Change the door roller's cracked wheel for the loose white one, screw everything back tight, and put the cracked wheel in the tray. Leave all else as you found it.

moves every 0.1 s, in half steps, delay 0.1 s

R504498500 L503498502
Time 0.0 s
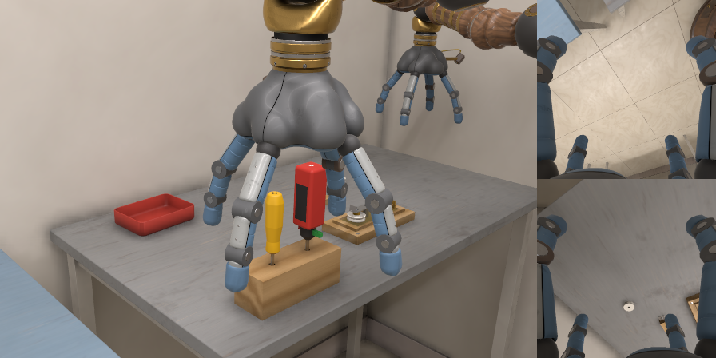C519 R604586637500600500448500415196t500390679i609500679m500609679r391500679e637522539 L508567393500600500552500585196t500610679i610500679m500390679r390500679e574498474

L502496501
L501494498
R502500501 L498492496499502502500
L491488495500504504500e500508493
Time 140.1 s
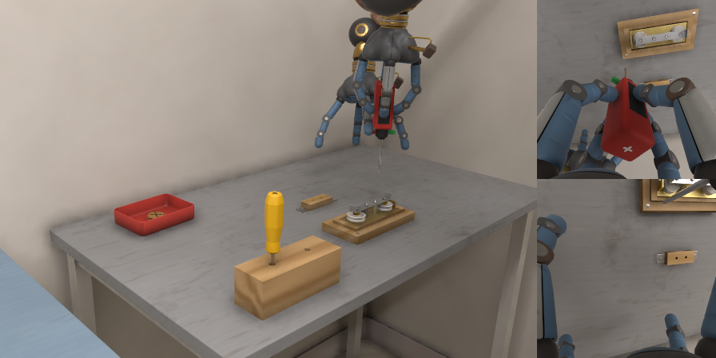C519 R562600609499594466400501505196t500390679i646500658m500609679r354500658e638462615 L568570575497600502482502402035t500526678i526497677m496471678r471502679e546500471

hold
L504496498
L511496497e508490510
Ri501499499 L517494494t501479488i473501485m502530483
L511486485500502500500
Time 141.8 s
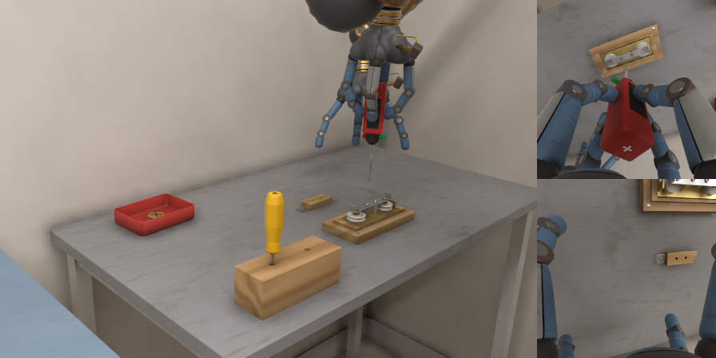C519 R562600609499594466400500505196t500390679i645500658m500609679r354500658e638463615 L557567550498600504462503408035t500526678i526497677m496471678r471502679e525505448

L451500402498522499500e452508412
L451500402498522499500e458506410
L450500399497524501500e463504409
L450498399497524501500e467502406
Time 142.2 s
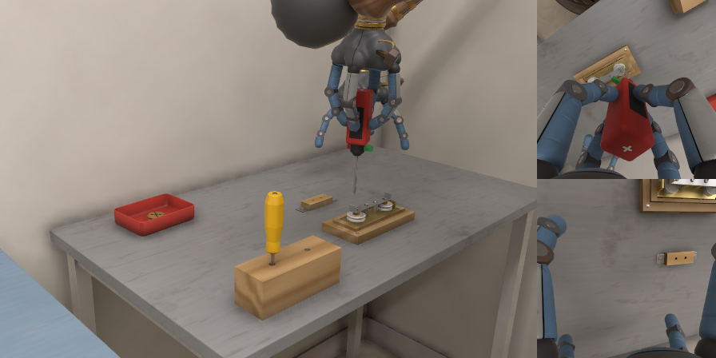C519 R562600609499594466400500505196t500390679i645500658m500609679r354500658e638463615 L546567529498600505447503415035t500526678i526497677m496471678r471502679e514508427

L451498402498522499500e471500404
L451498402498522499500e475496404
L452498404497522501500e480494407
L456500416497518501500e486492420
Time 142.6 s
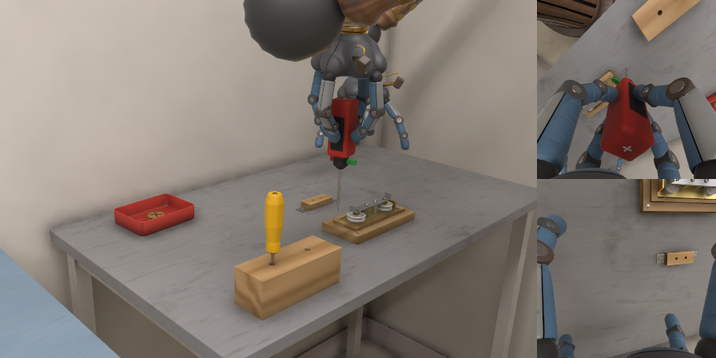C519 R562600609499594466400500505196t500390679i645500658m500609679r354500658e639463615 L535568508499600505433503426035t500526678i526497677m496471678r471502679e507509404

L466498431497516501500e490492434
L474498445499512502500e494492450
L479498457500510500500e496494459
L481500461498508499500t501478487r530498482e498494464
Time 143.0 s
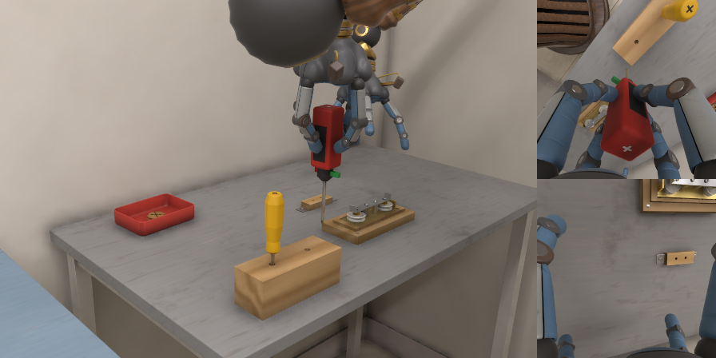C519 R562600609499594466400500505196t500390679i645500658m500609679r354500658e639463615 L526568492499600505424502435035t500526678i526497677m496471678r471502679e505508387

L482502459498508499500e499496467
L482502459498508499500e500496465
L482504459499508502500t501479488e501496466
L485510466499508502500e502498473
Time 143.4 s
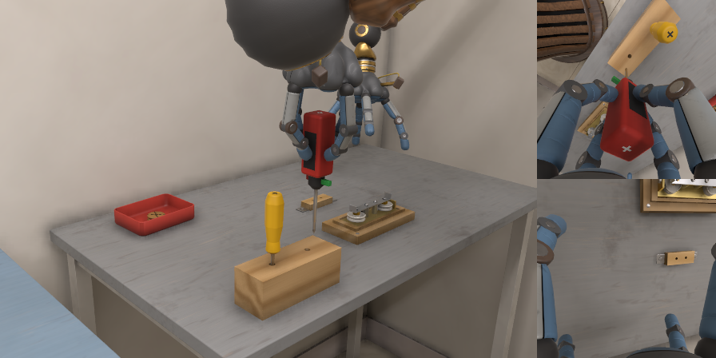C519 R562600609499594466400500505196t500390679i645500658m500609679r354500658e639463615 L522569484500600504420502440035t500526678i526497677m496471678r471502678e505507378

L491514476500506500500e502502480
L496508486
hold
hold
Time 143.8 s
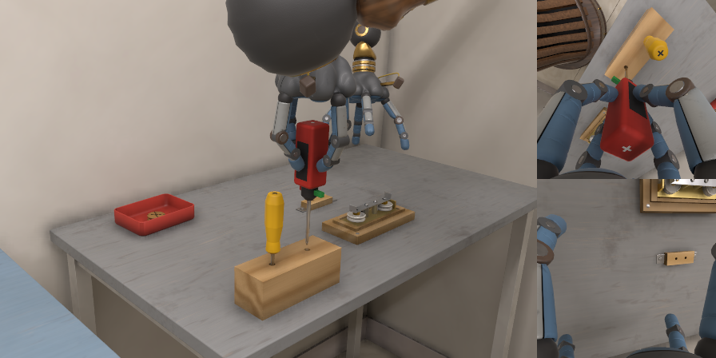C519 R562600609499594466400500505196t500390679i645500658m500609679r354500658e639463615 L519572479500600504418502443035t500526678i526497677m496471678r471502678e506507372

hold
L504508498
L504520498
L504530498
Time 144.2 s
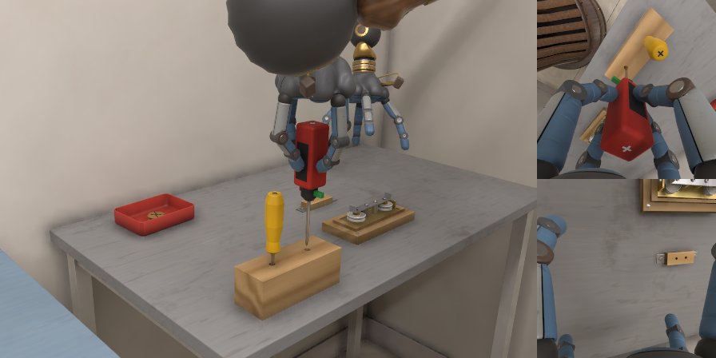C519 R562600609499594466400500505196t500390679i645500658m500609679r354500658e639463615 L519573479500600504418502443035t500526678i526497677m496471678r471502678e506508372

L504536498
L502548497
L501554498
L504548498
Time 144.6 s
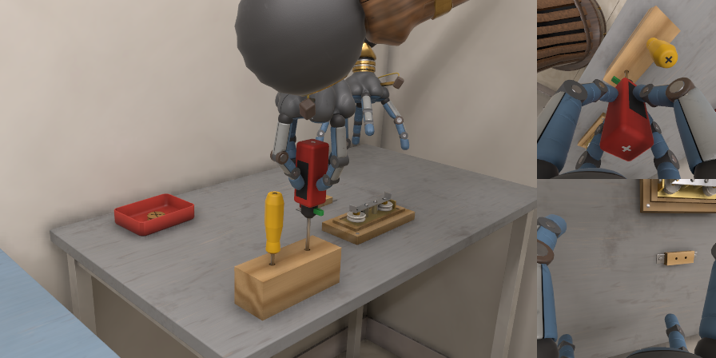C519 R562600609499594466400500505196t500390679i645500658m500609679r354500658e639463615 L519582479500600504418502443035t500526678i526497677m496471678r471502678e508512372

L502534497
L502516497
hold
hold
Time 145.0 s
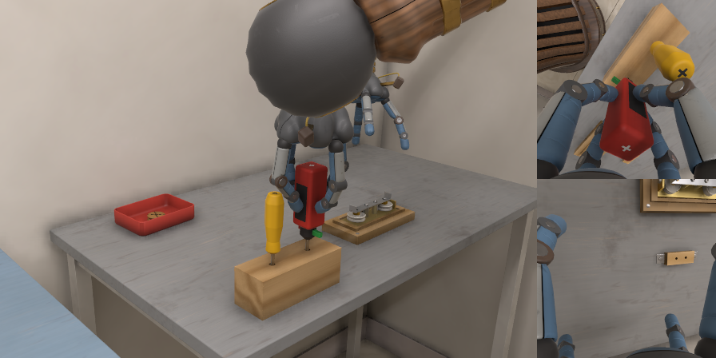C519 R562600609499594466400500505196t500390679i645500658m500609679r354500658e639463615 L519590479500600504418502443035t500526678i526497677m496471678r471502678e510516372

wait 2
L501498498t501489495i486500493m501516493r516500493
Lt500500499i499500500m500501500r501500500
Lt500501500i501500500m500499500r499500500
Lt500501500i501500500m500499500r499500500
Lt500501499i502500499m500499499r499500499
Lt500502499i502500499m500498499r498500499
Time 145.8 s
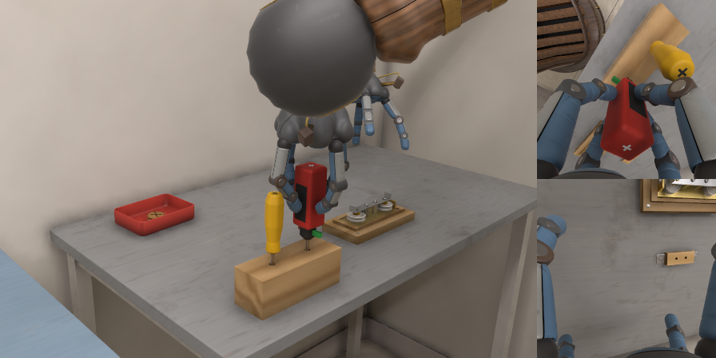C519 R562600609499594466400500505196t500390679i645500658m500609679r354500658e638463615 L519590479500600504418502443040t500529678i528497678m496469679r469502679e510516372

Lt500507500i507501500m502494500r494499499
Li506502501m503494500r495498500
Li505502502m503497501
hold
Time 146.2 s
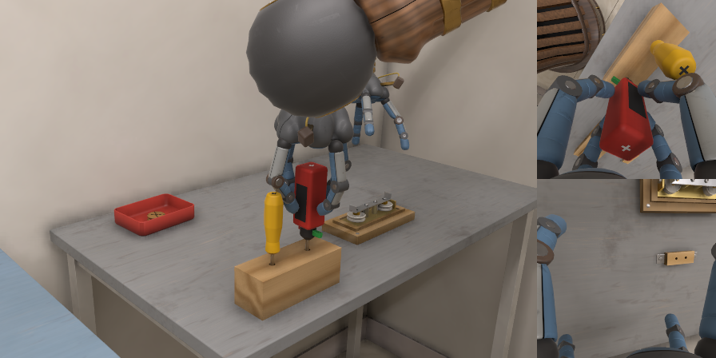C519 R562600609499594466400500505196t500390679i645500658m500609679r354500658e638463615 L519590479500600504418502443052t500535678i534498678m498464678r464501678e510516372

L504490498i501501501
L504476498i501501500m501500500e491484504
L501458498
L501438498t500501501
